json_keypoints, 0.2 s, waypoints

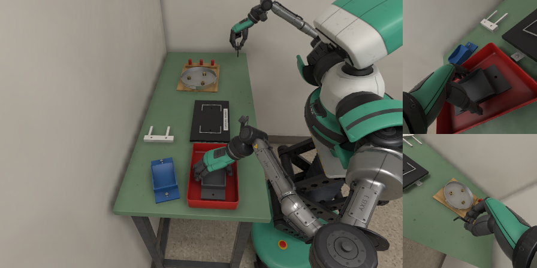R 354 -515 175, 1 0 -100, 100 0 1, 0, tips 15 39 124, 24 54 125, 6 53 125, -10 43 56, -22 41 51. L 449 145 32, 1 0 -100, -100 -1 -1, 95, tips 15 8 124, 21 -102 125, 4 -102 126, -12 -103 121, -28 -101 104. Base. Camera 448 622 695, 6 -70 -71, -100 -7 -2
{"right": {"points": [353.2, -514.6, 294.6, 344.1, -514.7, 174.6, 364.1, -514.6, 174.7], "thumb": [15.1, 38.6, 124.3], "index": [23.6, 53.9, 125.3], "middle": [6.5, 53.4, 125.3], "ring": [-10.3, 43.1, 55.8], "little": [-22.1, 41.4, 50.8]}, "left": {"points": [448.2, 144.6, 152.4, 391.3, 144.6, 32.0, 506.8, 145.2, 32.8], "thumb": [14.8, 8.4, 124.2], "index": [21.3, -102.2, 125.3], "middle": [3.8, -101.9, 125.6], "ring": [-12.4, -102.7, 121.5], "little": [-27.7, -100.9, 104.2]}, "base": [0.0, 0.0, 0.000]}

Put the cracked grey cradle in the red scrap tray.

{"right": {"points": [353.3, -514.1, 294.6, 344.2, -514.4, 174.5, 364.2, -514.3, 174.7], "thumb": [16.8, 53.9, 119.0], "index": [21.9, 46.5, 122.0], "middle": [5.6, 45.0, 121.0], "ring": [-10.4, 43.2, 55.6], "little": [-21.3, 41.4, 51.8]}, "left": {"points": [449.3, 144.9, 164.1, 391.4, 144.5, 44.1, 507.0, 145.2, 44.1], "thumb": [14.8, 12.4, 123.2], "index": [21.3, -106.2, 124.3], "middle": [3.8, -105.9, 125.6], "ring": [-12.4, -106.7, 121.5], "little": [-27.7, -104.9, 102.2]}, "base": [0.1, 0.0, 0.001]}
